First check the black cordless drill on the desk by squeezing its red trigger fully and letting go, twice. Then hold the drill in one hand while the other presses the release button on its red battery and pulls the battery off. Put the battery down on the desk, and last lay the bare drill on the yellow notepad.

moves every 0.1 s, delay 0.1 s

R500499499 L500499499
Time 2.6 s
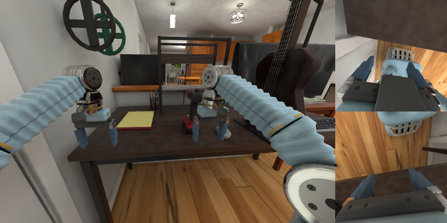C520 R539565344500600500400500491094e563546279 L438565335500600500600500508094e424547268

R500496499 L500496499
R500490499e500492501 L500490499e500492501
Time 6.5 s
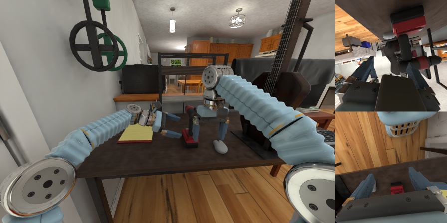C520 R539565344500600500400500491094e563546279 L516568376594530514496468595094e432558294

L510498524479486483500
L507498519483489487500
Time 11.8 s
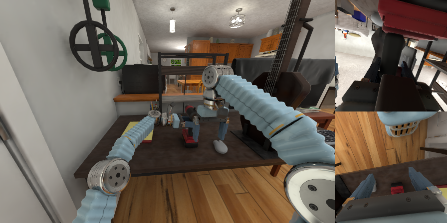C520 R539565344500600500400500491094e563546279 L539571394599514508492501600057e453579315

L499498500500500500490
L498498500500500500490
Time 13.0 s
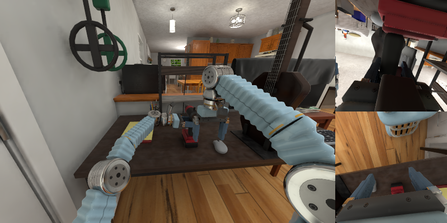C520 R539565344500600500400500491094e563546279 L539571394599514508492501600057e453579315

hold
hold
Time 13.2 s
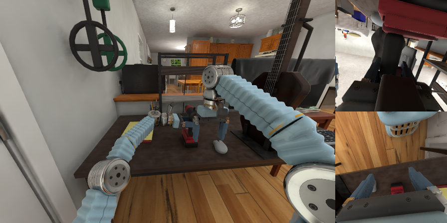C520 R539565344500600500400500491094e563546279 L539571394599514508492501600057e453579315

hold
hold
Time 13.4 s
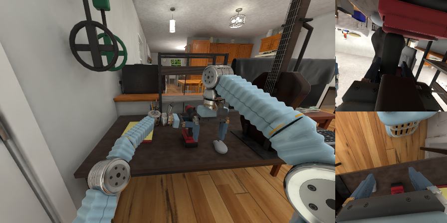C520 R539565344500600500400500491094e563546279 L539571394599514508492501600057e453579315

L499498499500499500526
hold
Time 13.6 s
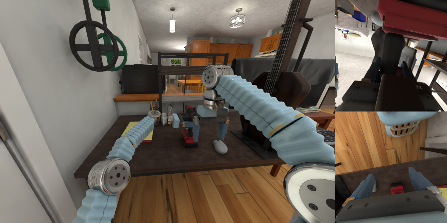C520 R539565344500600500400500491094e563546279 L539571394599514508492501600057e453579315

L499498498500500500500
L499498499
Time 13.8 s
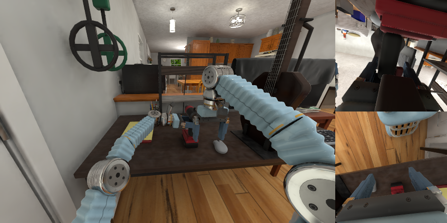C520 R539565344500600500400500491094e563546279 L539571394599514509491501600083e453578315

L499500499
L499503498500500502500
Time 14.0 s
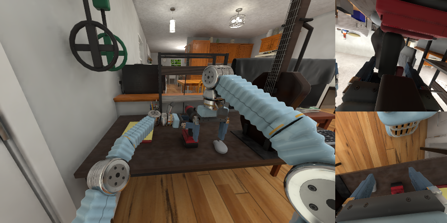C520 R539565344500600500400500491094e563546279 L539571394599514509491501600083e453578315

L499506498500500506500
L498513497499500511500
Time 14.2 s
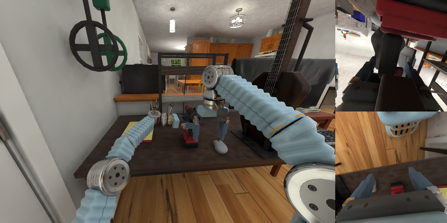C520 R539565344500600500400500491094e563546279 L539572394598516509491501600083e453578315

L498517496499500514500
L497517495499500516500
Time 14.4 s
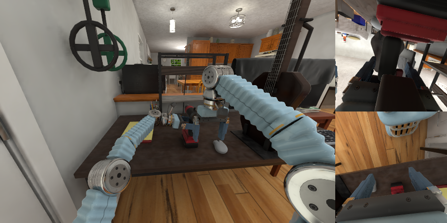C520 R539565344500600500400500491094e563546279 L539576393596526509491500600083e455578315

L498514494499500516500
L498509495499500513500
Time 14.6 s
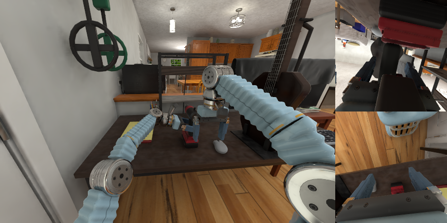C520 R539565344500600500400500491094e563546279 L538579393594534508491500600083e458578314

L499504495499500509500
hold
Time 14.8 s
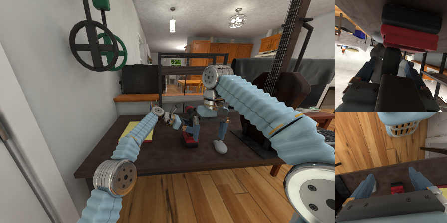C520 R539565344500600500400500491094e563546279 L538581392590543508491500600083e460579315

hold
hold
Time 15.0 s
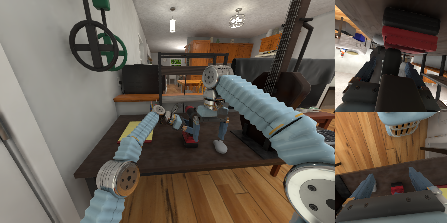C520 R539565344500600500400500491094e563546279 L538581391590544508491500600083e461579315

L499499499500500500493
hold
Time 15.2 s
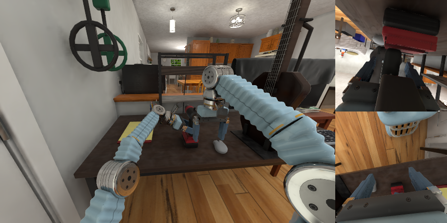C520 R539565344500600500400500491094e563546279 L538581391590544508491500600076e461579315

hold
hold
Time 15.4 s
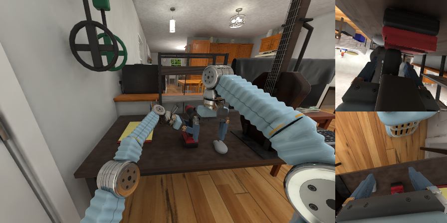C520 R539565344500600500400500491094e563546279 L538581391590544508491500600076e461580315

L499498499501500500460
L499498499501500500460
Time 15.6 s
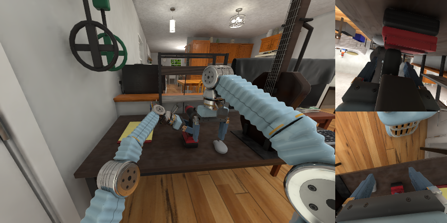C520 R539565344500600500400500491094e563546279 L538581392589544508491500600055e461580315

L499498499500500500460
L499498498500500500460
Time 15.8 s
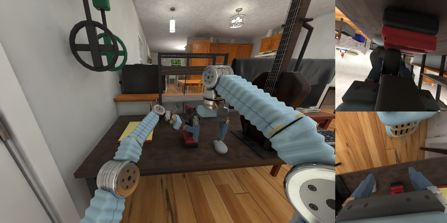C520 R539565344500600500400500491094e563546279 L538581392589544508491500600046e461580315

L499498499500500500490
L499498499500500500490
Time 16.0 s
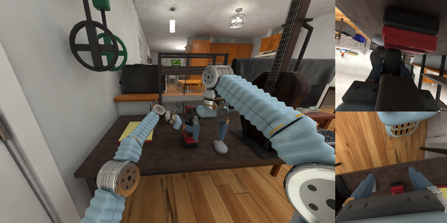C520 R539565344500600500400500491094e563546279 L538581392589544508491500600046e461579315

L499498499500500500490
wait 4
R501501499500503502500 L499497497
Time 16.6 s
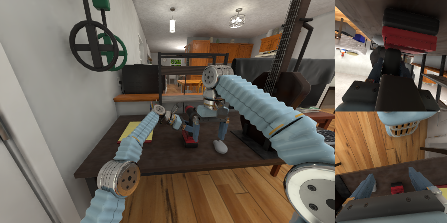C520 R539565344500600500400500491094e563546279 L538581392589544508491500600046e461580315

R503503499499507505500 L498494496
R507507499498512510500 L496490493
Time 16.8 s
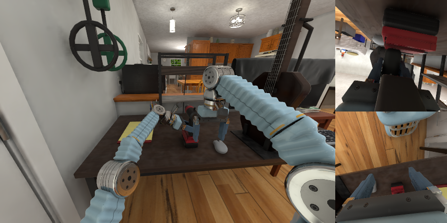C520 R539566344497600499400497495094e564546278 L538581391589544508491499600046e460579314

R508509499497517513500 L494484489
R508510499496521516500 L491478486
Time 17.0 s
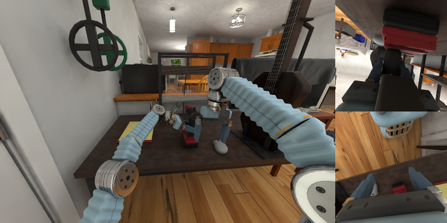C520 R541569344486599498401486510094e566546276 L537579389589545507491501600046e459577313

R506509500495522517500 L490475486503501499500
R504507501494522517500 L486474487505502498500
